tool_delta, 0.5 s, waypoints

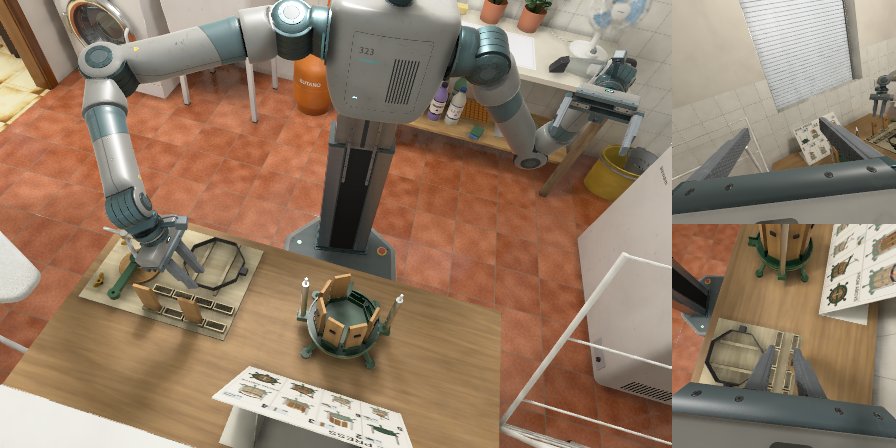R -255 938 511, 37 93 -7, -19 0 -98, 34. L 603 542 679, -54 7 -84, -82 16 55, 128. Base. Camera 1148, 8 80 60, 99 -11 0

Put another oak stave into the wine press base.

R471539523497500507500 L500500501500500500500 B500500500
